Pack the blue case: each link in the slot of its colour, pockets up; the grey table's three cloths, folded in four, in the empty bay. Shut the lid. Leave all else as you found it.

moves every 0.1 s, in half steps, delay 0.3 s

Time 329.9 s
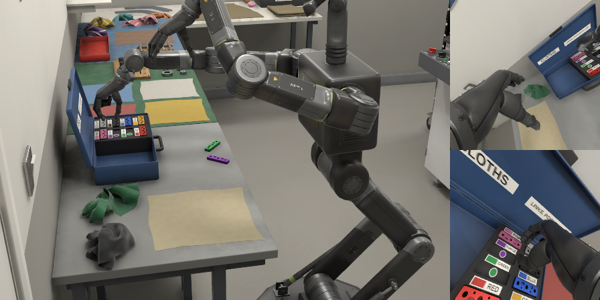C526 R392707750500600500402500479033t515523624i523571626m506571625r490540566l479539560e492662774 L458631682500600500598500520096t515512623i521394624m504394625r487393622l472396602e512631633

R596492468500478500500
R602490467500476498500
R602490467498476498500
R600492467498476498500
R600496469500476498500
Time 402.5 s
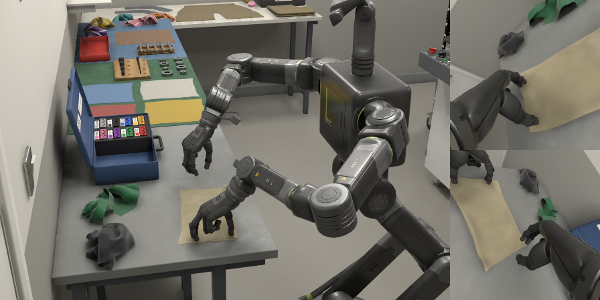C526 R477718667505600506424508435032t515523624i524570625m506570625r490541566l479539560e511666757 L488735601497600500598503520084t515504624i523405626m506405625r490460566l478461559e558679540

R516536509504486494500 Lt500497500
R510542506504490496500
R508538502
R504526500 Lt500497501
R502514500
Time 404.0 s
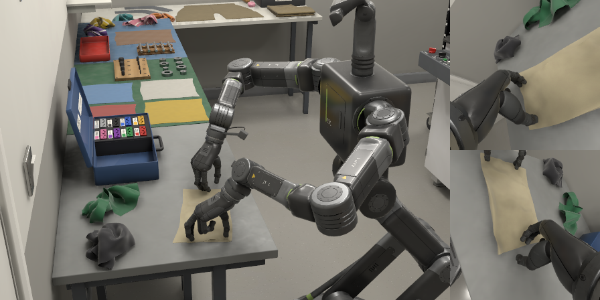C526 R486733670511599512433516428031t515523624i524569625m506570625r490541566l479539560e513672758 L484735600498600499599502510080t515501624i523405626m506405625r490460566l478461559e558677540

R533500489500520500500 L468498501500526502500
R533500487500520500500 L468500503502526500500
R533500487502520500500 L466500504502528500500t500499500
R533502483502522500500i500502500 L464500506500530502500
R533502481500522500500 L464500508500530502500e477488515
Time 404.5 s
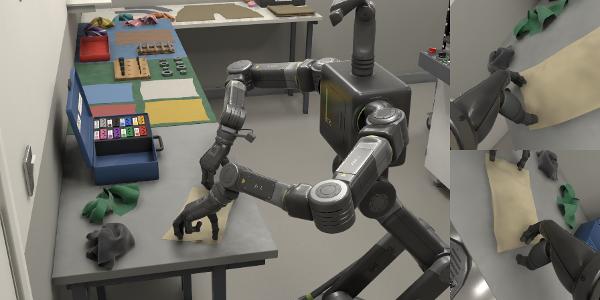C526 R492733668513599510423516439031t515523624i523569626m506570625r490541566l479539560e512673757 L476735600497600500599503488081t515501625i523405626m506405625r490460566l478461559e557676540

R533500479500522498500 L465500510500530502500
R533500477500522498500 L465500512500530502500
R531500475502524500500i501501500e482510455 L465500514500532502500
R531500471502524500500e480510449 L467500517500532502500
R529500469500524500500e482512447 L467498519502532502500
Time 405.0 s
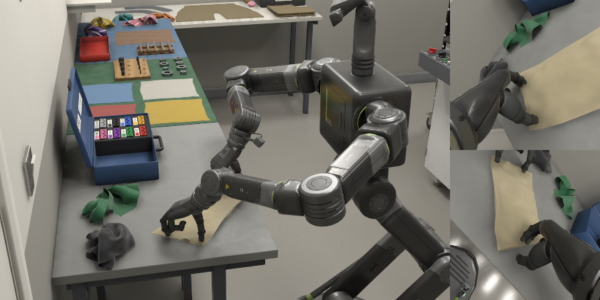C526 R500733664515599507412516454032t515523624i523570625m506570625r490541566l479539560e510677751 L467735601498600501593502463082t515502624i523405626m506405625r490460566l478461559e552673544

R527500469500522500500 L469500521502530500500
R525500469500522500500 L471500523500530500500t499497500
R523500469502522498500 L473500525500530502500
R519500469502522498500 L473498525500530502500
R517500469500522500500 L475498525500530502500
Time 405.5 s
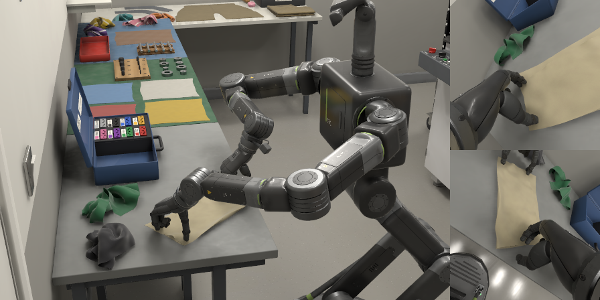C526 R507733657516599504405516473032t515523624i524570625m506570625r490541566l479539560e506680739 L458735605498600502580502439082t515502624i523405626m506405625r490460566l478461559e544674551

R516500467500520500500 L479498525500530502500
R515500469500520500500 L481500525500528502500
R513500469500518500500e492496450 L483500525500526500500t500500501
R511500470500518500500e492486452 L485498525500524500500
R507500472500516500500e494484456 L487498523500522500500
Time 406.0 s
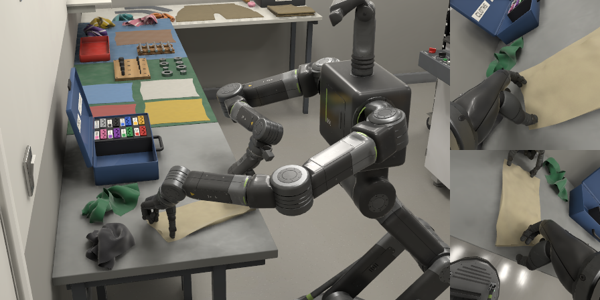C526 R512733649517599501402517492032t515523624i524570625m506570625r490541566l479539560e504684725 L451735611498600502561503421080t515500624i523405626m506405625r490460566l478461559e536677562

R507500474500516498500e496488460 L487500521500520502500t500498500
R507500476500514500500e496488462 L489500520500520502500
R505500478500512500500e498488466 L491500518500518500500
R505500480500510500500i500501501e499490470 L495498516502516500500
R503500488e499492482 L497498512
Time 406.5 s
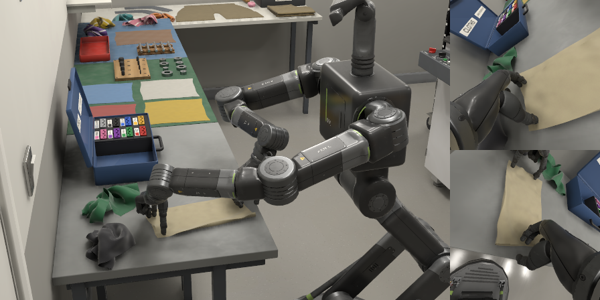C526 R514733641517599499402517507032t515523624i524570625m506570625r490541566l479539560e503682714 L447735617499600502543503410082t515502625i523405626m506405625r490460566l478461559e529678575

Lt500498500
R502500500500500498500i500501500
Lt500497500
hold
R502496500500500500500 L502496500
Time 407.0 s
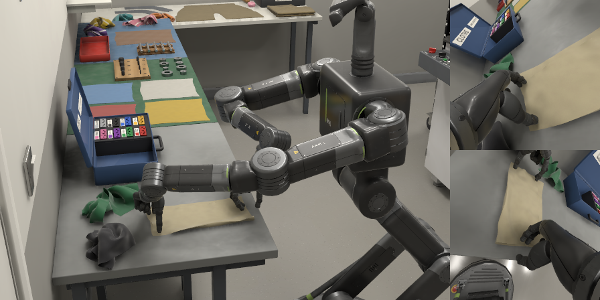C526 R515733637516599498402516515032t515523624i524570626m506570625r490541566l479539560e502680708 L445735620499600503533503406082t515502624i523405626m506405625r490460566l478461559e526677585

R502488500e496484500 L502488500
R502480500e494470498 L502478500t500499500
R502472502i500499500e492464500 L502470500t500501500
R502476502e494474500 L504474502t500502500
Re498486500
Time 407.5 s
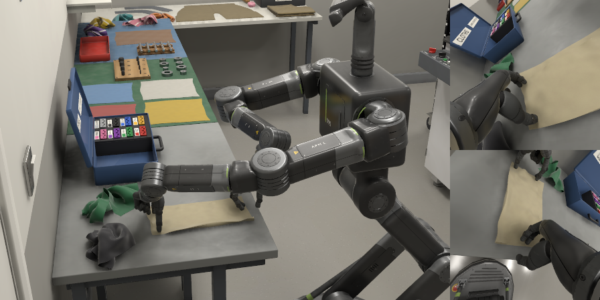C526 R515733637517599498403517515032t515523624i524571626m506570625r490541566l479539560e502679708 L445734620499600503533503406079t515500624i523405626m506405625r490460566l478461559e526677584

hold
hold
R502498500
R500496502t500499500i500501500m500501500 L504496500t500497500i500501500m500503500
R494494504498494502500 L508494496500494500500t500491500i500507500m500508500
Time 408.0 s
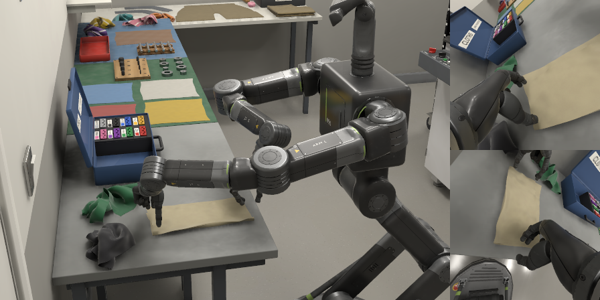C526 R515729637517599498403517515032t515523624i524570626m506570625r490541566l479539560e501673707 L445730620499600503534503406081t515501624i523405626m506405625r490460566l478461559e526675583

R486492505498490504500 L516492493500488500500t500488500i500510500m500512500
R480490509496486504500 L523490489502484498500t500488500i501510500m500512500
R473488511496482504500 L529488487502480498500t500489500i501510500m500512500
R471488513496480506500 L531486487502478498500t500489500i500510500m500512500
R471488513496480506500 L531486487502478498500t500490500i500511500m500505500e531492439
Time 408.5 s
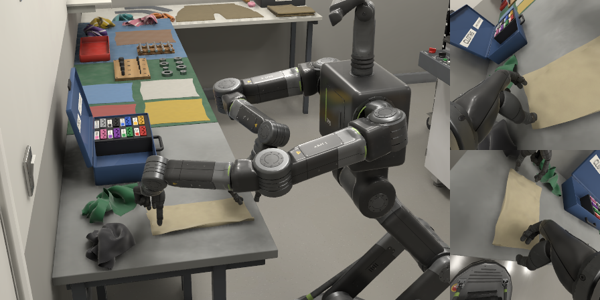C526 R513728638516599497402516511033t515522624i524570626m507571625r490541566l479539560e501672709 L446729619499600503537503407067t515494624i523411626m506413625r490460566l478461559e528675578

R471488513496480506500 L531486487504478498500t500498500i500506500m500505500e526488447
R469486513496480506500 L531486487504476496500t500498500i500505500
R469486513496480506500 L531484487504476498500i500503499
R471488513494482506500 L529486487502478498500t501490498i499506498m500505498r500500498l501500499
R471488513494482506500 L529486487502478498500t500500499i500501500m500501500r500500501l501500500
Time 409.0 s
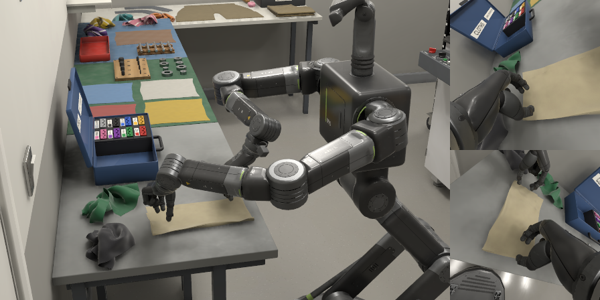C526 R505726640512599497401512494033t515522624i524571626m507571625r490541566l479539560e500669719 L453727616500600505554504416038t515479624i524426626m506426625r490460566l478461559e535674562

R469486513496480506500 L529486487502478498500t500494499i500503500m500503499r500500499
R469486513496480504500 L531486485504478498500t499503501i500498501m500498501r500500501l500500501
R469488513496480504500 L531486485504478498500
R469488513494480506500 L531486485502478496500
R471488511494480506500e508488536 L529486489502478496500
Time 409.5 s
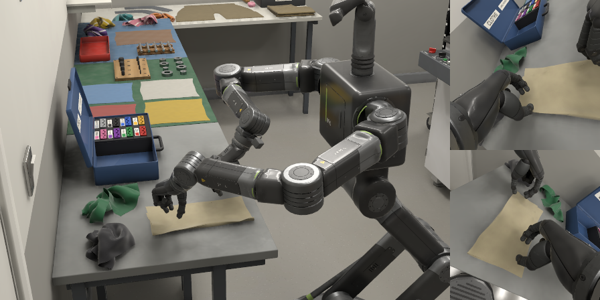C526 R497723643508600494403507477033t515522624i524571626m507571625r490541566l479539560e501666729 L461723613500600507570505429030t515476623i524430625m506431625r490460566l479461559e543671552

R470492509496480506500 L529488489502478498500
R468498505496480506500 L530490491502478498500
R466504500494480504500 L530496495502478498500e521486481
R466512494494482504500 L532504505504476498500
R466518490494482504500 L533514516504478498500
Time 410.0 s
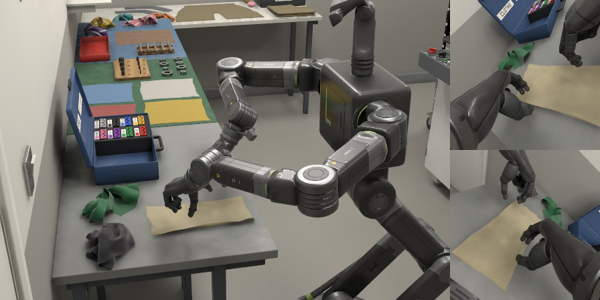C526 R489720645505600492409501459033t515522624i524571626m507571625r490541566l479539560e503664738 L468721610500599510583506444033t515477624i523429625m506429625r490460566l479461560e550668544

R467522486494482502500 L533522522502478496500
R469518487494482502500 L531524523502480498500
R472516489496484502500 L527522523504482498500
R480512493496488502500 L521516517502486498500
R488508495498494502500 L515510513502490500500
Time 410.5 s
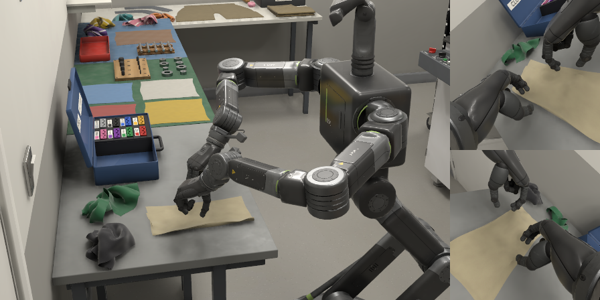C526 R480724643504599488417497445033t515522624i524571626m507571625r490541566l479539560e504666741 L476723611500599513592505462033t515477624i523429625m506429625r490460566l479461560e554667541

R494504498 L510504508
L506500502500498500500
L502498500
hold
hold
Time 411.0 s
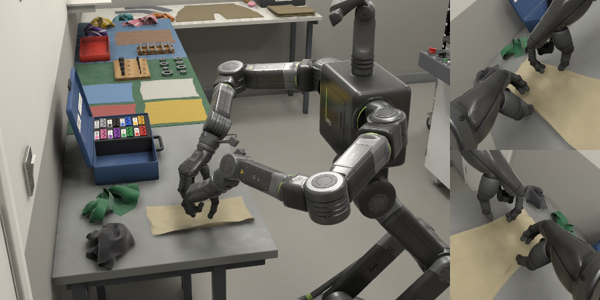C526 R475727641505599486422495437033t515522624i524571626m507571625r490541566l479539560e504668740 L480727615498599515596506472033t515477624i523429625m506429625r490460566l479461560e555671541

R502508500500498500500 L502508504
R502520500 L502520508
R500528500 L502528508
R500530500e500512494 L502528508
R502524500 L502524506
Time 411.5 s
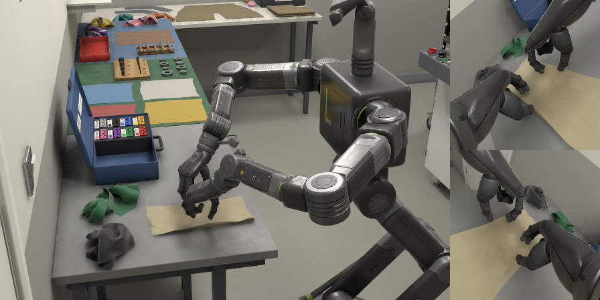C526 R475728640505599486423495437033t515522624i524571626m507571625r490541566l479539560e504669740 L480728616499599515596505472033t515477624i523429625m506429625r490460566l479461560e555671541

R502516500 L502518506
R502508502
R502504502
Rt499501500 L502502502
Lt501501500
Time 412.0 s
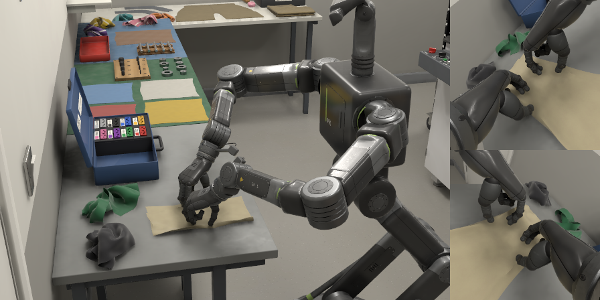C526 R475734640505599486423495437034t516522624i524571626m507571625r490541566l479539560e504671739 L480734617499599515596505472033t515477624i523429625m506429625r490460566l479461560e554675543

hold
Rt499503500i500495500m500496500 Lt501496500i500504500m500504500
R502504502500500500500t500504500i500494500m500495500 Li500505500m500505500
Rt500504500i500494500 Li500505500m500505500
Rt500504500i500494500m500495500 Lt500497500i500506500m500505500
Rt499504500i500494500m500495500 Lt500497500i500505500m500505500
Ri500494500m500495500 Lt500497500i500506500m500505500
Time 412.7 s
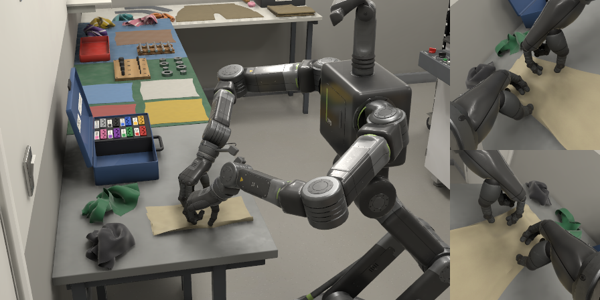C526 R475734640505599486423495437029t515524624i524567626m507568625r490541566l479539560e504671739 L480734617499599515596505472027t515475624i523432626m506432625r490460566l479461560e553675543

Rt499504500i500494500m500495500 Lt500497500i500506500m500505500
Rt499504500i500494500m500495500 Lt500496501i500506500m500506500
Rt500504500i500493500m500495500 Li500506500m500506500
Rt500505500i500493499m500494500 Lt500495500i500506499m500506499
Rt500505500i500493499m499494500 L502502498t500493499i500506499m500507499
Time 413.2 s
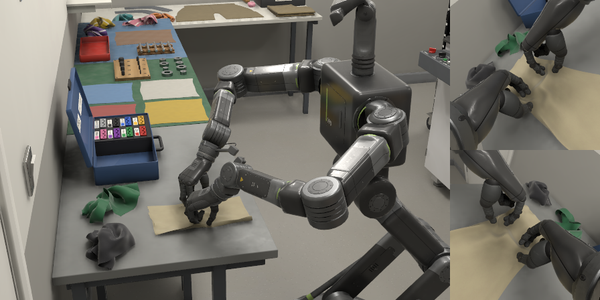C526 R475734640505599486423495437017t515528624i524558626m507561625r490541566l479539560e504672739 L480734618499599515596505472016t515471624i523441626m506439626r490460566l479461560e553675543

Rt499506500i500494499m499499500 Lt500493499i500506499m500507499
Rt499506500 Lt500494500m500507499
Rt499506500m500501499 Lt500496500i500504500m499502499
Rt500507500 Lt500495500
Lt500494500
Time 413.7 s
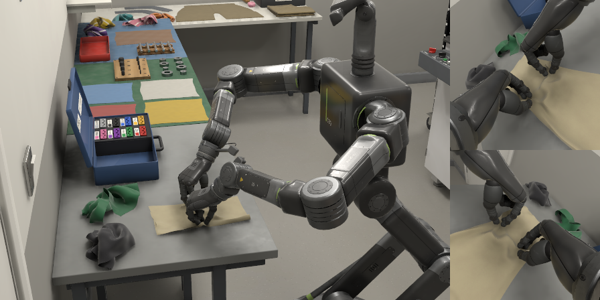C526 R475734640505599486423494437004t516534625i524549625m506557626r490541566l479539560e504672739 L480734618498599515596506472002t515464624i524450625m507444626r490460566l479461560e553675543

Rt500513496i498494498m500494498r500500499l500500499 Lt500493499m500501499
Rt502525489i495488495m499487495r500500497l501500497 Lt500492499
Rt504536481i493483492m498481491 Li499502499m500503498
Rt505535481r500500497 Lt502481493i497508497m499510496r500500498l500500498
Rt505532482i495485492r500500497l501500497 Lt504469485i495514494m498516492r500500497
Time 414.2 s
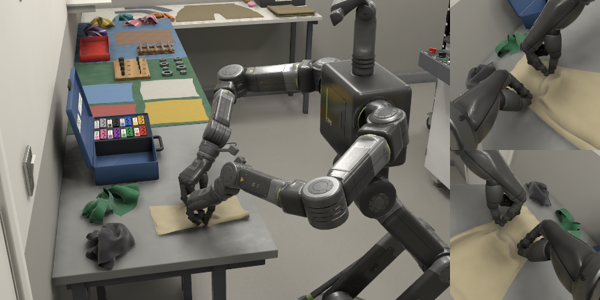C526 R475734640505599486423495437000t516538626i525548625m507558625r490541566l478539560e504672739 L480734618499599515596506472000t515461626i524453625m506444626r490460566l479461560e553675543

Lt505463480i494516492m498519490l501500497
Rr500500497 Lr500500497l501499497
Rr500501497l500500498 Lt506468482r500500497
Rl500500498 Ll501500498
Ri494486493r500501497 Lr500500497l500500498
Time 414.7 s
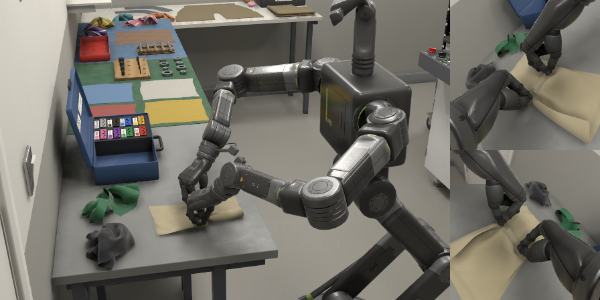C526 R475734640505599486423495437000t516542624i523544624m510555625r490540561l479539555e504672739 L480734618499599515596506472000t513454624i523454624m503447625r490460564l479461558e553675543

Rl500501498 Ll500500498
Rr500501498 Lr500499497l500500498
R500502502 L502498500r500499497l500499498
R500498504r499501499l500501499 L502494500
R500492504r499501499 L502488500r500499498
R502484504l500501500 L502480500l500499499
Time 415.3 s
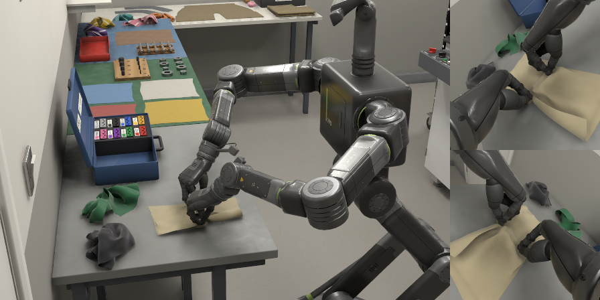C526 R475734640505599486423495437000t515542624i523545624m509555625r490542557l479540552e504672739 L480734617499599515596506472000t515453623i524454624m507447625r490460559l479460553e554675543

R502476502l500501500 L502476500r500499499e498480496
R502472502 L502474500r499498499e496480498
R502474502 L502474500
R502474502 L502472500
R502476502 L502474498
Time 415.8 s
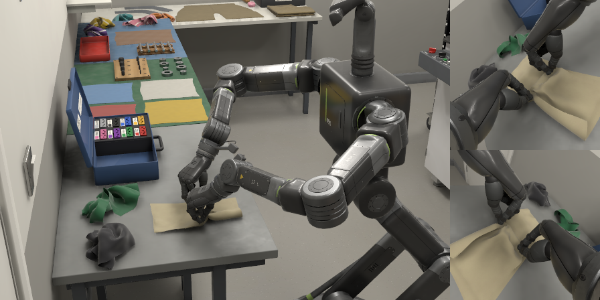C526 R475732640505599486423495437000t515542624i523545624m509555625r490543556l478541551e504670740 L480732617499599515596505472000t515453623i524454624m507447625r490458556l478458551e554673542

R502478502 L502478500
R502482502 L502482500
hold
R502496500
hold
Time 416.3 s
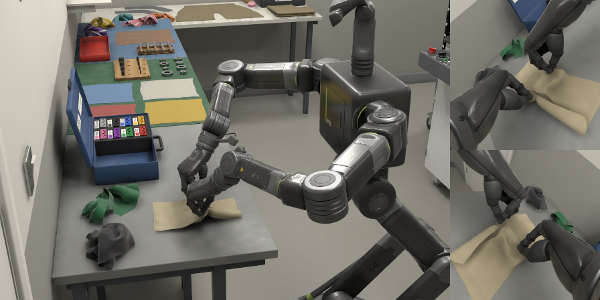C526 R475726641505599486423495437000t515542624i523545624m509555625r490543556l478542551e504667741 L480726617499599515596505472000t515453623i524454624m507447625r490457556l478458551e554670542

hold
R502488500500502500500 L502488500
R502476502 L502478500500498500500
R502460502500502500500e498472500 L502462500
R502452504500504500500 L502452500500496500500
R502446502500504500500 L500444500500496500500
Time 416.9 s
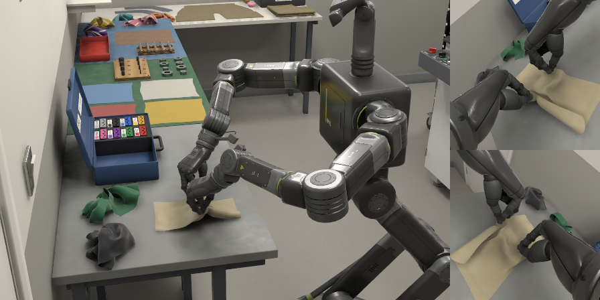C526 R475724641505599486422495437000t515542624i523545624m509555625r490543556l478542551e503667741 L480724617499599515596505472000t515453623i524454624m507447625r490457556l478458551e554669541

R502444502500504500500 L502444500500496500500
R500444504500504500500 L502444500498496500500
R500444504500504500500 L502444498498496500500
R502444504500504500500 L500444500500496500500e498468500
R502446502500506500500 L500444498500496500500
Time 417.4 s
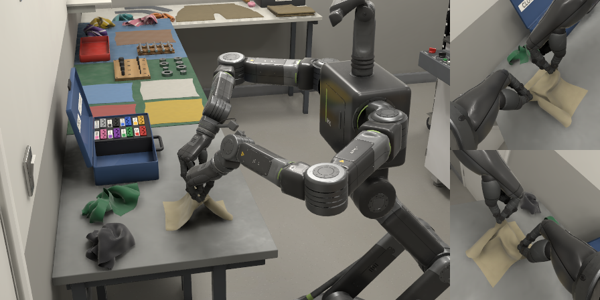C526 R475713641505599486421495439000t515542624i523545624m509555625r490543556l478542551e503660741 L480713616498599515597505475000t515453623i524454624m507447625r490457556l478458551e554664541

R502444502 L502446498500496500500
R502446502502504500500e502466498 L502446498500494500500
R502444504502504500500e502466496 L502444500
R502446504500504500500e504468500 L502446500500496498500
R502458504500504500500 L502458498
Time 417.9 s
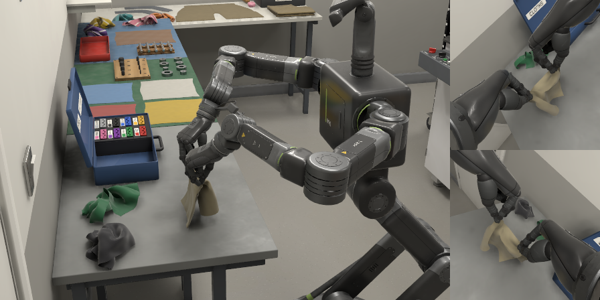C526 R474699641504599486418495443000t515542624i523545624m509555625r490543556l478542551e504653741 L480699616498599514598505479000t515453623i524454624m507447625r490457556l478458551e553657541

R500470502 L500470500500498500500
L502488500
hold
R502496502
hold
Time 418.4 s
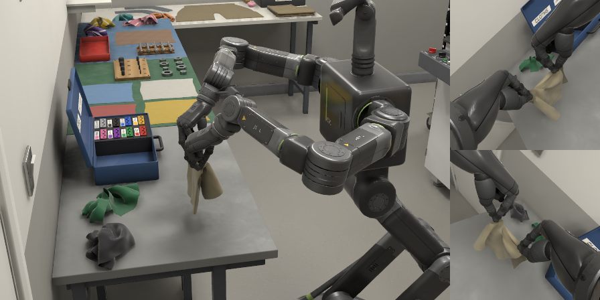C526 R474688642503599486416495445000t515543624i523545624m509555625r490543556l478542551e504646741 L480688616498599515598505482000t515452623i524454624m507447626r490457556l478458551e553652542

hold
hold
hold
hold
hold
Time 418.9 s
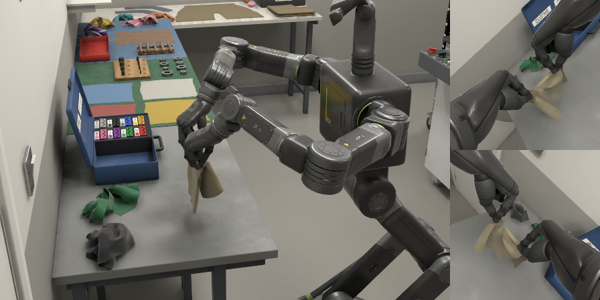C526 R474688642504599486416495445000t515543624i523545624m509555625r490543556l478542551e504646741 L480688616498599515598505482000t515452623i524454624m507447626r490457556l478458551e553652542

hold
hold
hold
hold
hold
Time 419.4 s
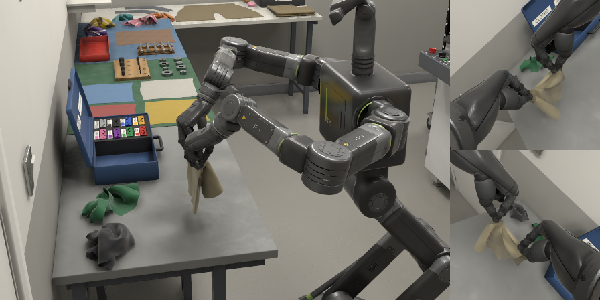C526 R474688642504599486416495445000t515543624i523545624m509555625r490543556l478542551e504646741 L480688616498599515598505482000t515452623i524454624m507447626r490457556l478458551e553652542

hold
R512500503 L512498503
R522500505 L522500503
R536500508 L536500506
R544500510 L546502508
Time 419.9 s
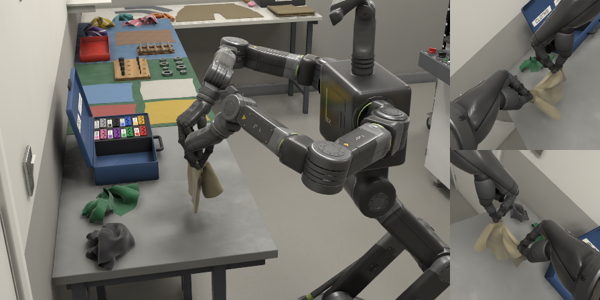C526 R474688642504599486416495445000t515543624i523545624m509555625r490543556l478542551e504646741 L480688616498599515598505482000t515452623i524454624m507447626r490457556l478458551e553652542

R548502510 L550502510
R550504510 L550504508
R550504510 L548504508
R548504510 L548506508
R546506510e504496508 L546508508
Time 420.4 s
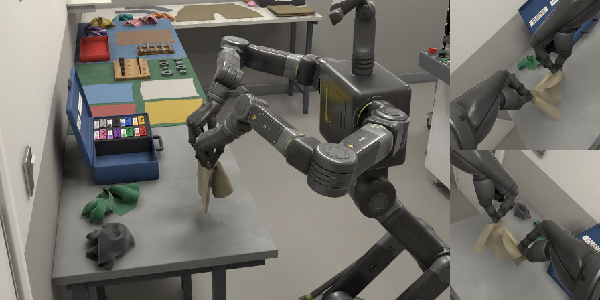C526 R483689644503599486416495445000t515543624i523545624m509555625r490543556l478542551e505646743 L489688617497599515598505482000t515452623i524454624m507447626r490457556l478458551e556652539

R546510510e504496508 L546510508e512496493
R538512510e502500506 L538512508e508498496
R530512507e500506504 L528512505
R518510505e500504500 L516508503
hold
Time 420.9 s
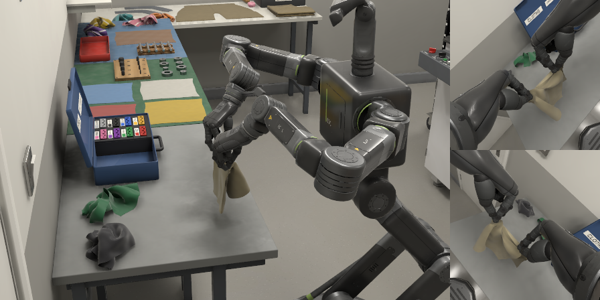C526 R494691646503599486416495445000t515543624i523545624m509555625r490543556l478542551e506646746 L500691620498599515598505482000t515452623i524454624m507447626r490457556l478458551e560653537

hold
hold
hold
R494506500 L494506500
R488514499 L488514497
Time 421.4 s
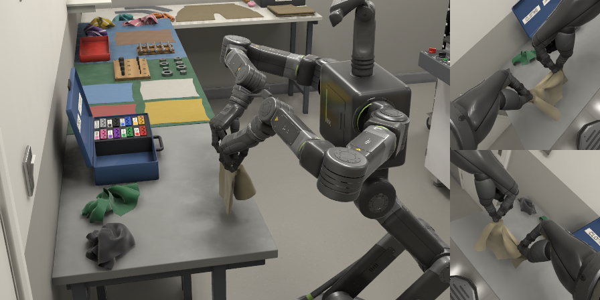C526 R498693647503599486416495445000t515543623i523545624m509555625r490543556l478542551e506647746 L504692620498599515598505482000t515452623i524454624m507447626r490457556l478458551e561653536

R480524497 L480524497
R474526497 L474526497
R470528497 L470528495
R468526495 L468526495
R466526494 L466524494
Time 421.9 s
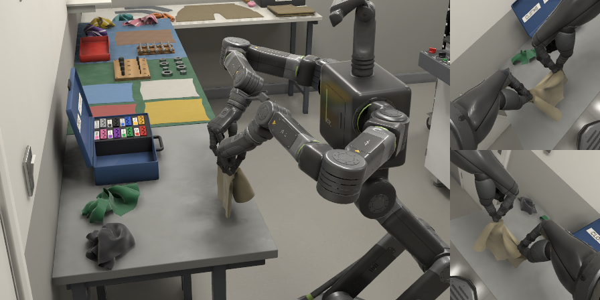C526 R496696646504599486416495445000t515543623i523545624m509555625r490543556l478542551e506649746 L501695620498599515598505482000t515452623i524454624m507447626r490457556l478458551e560655536

R466526494 L468524495
R466526496 L468526495
R468526497e496514492 L466526494
R468526497e496510492 L466526494e492508506
R468528495 L468526493
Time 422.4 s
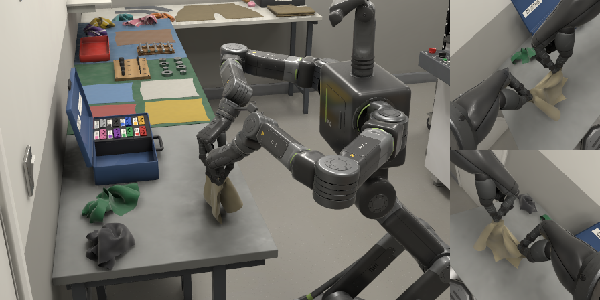C526 R488703645504599486416496445000t515543623i523545624m509555625r490543556l478542551e505654744 L493703618498599515598505482000t515452623i524454624m507447626r490457556l478458551e558659538

R468528495 L468526495
R468530497 L468528495
R468528497 L468528495
R468528497 L468528495
R468528495 L470528495
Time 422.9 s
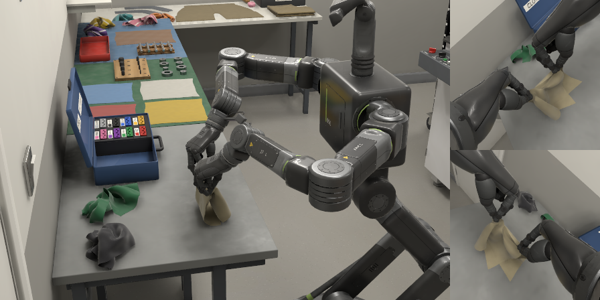C526 R480710643504599486416496445000t515543623i523545624m509555625r490543556l478542551e504657742 L485710617498599515598505482000t515452623i524454624m507447626r490457556l478458551e555662540

R468528495 L470528495
R468528495 L470528493
R468528497 L468528495
R470528497e497512486 L470526495
R470530497e497510486 L470528495
